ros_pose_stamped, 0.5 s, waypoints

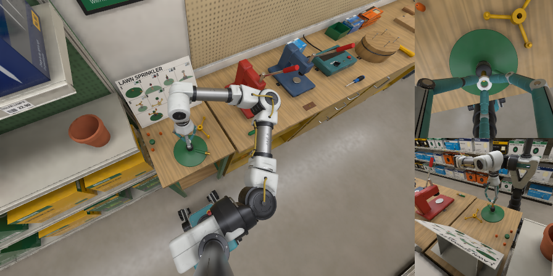R 439 -112 138, -1 0 -100, -71 -71 1, 21, tips 0 -17 199, 16 8 199, -14 9 199. Camera 93 -35 909, 37 -20 -91, -48 -88 0
pose: {position: {x: 0.4385, y: -0.1124, z: 0.1385}, orientation: {x: 0.924, y: -0.383, z: -0.003, w: 0.003}}
gripper: {position: 0.0209}
thumb: {thumb_x: 0.0000, thumb_y: -0.0166, thumb_z: 0.1991}
index: {index_x: 0.0155, index_y: 0.0083, index_z: 0.1990}
middle: {middle_x: -0.0135, middle_y: 0.0090, middle_z: 0.1989}

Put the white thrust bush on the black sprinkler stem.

pose: {position: {x: 0.4388, y: -0.1113, z: 0.1237}, orientation: {x: 0.925, y: -0.380, z: -0.002, w: 0.000}}
gripper: {position: 0.0064}
thumb: {thumb_x: 0.0000, thumb_y: -0.0097, thumb_z: 0.1974}
index: {index_x: 0.0059, index_y: 0.0021, index_z: 0.1959}
middle: {middle_x: -0.0050, middle_y: 0.0035, middle_z: 0.1961}
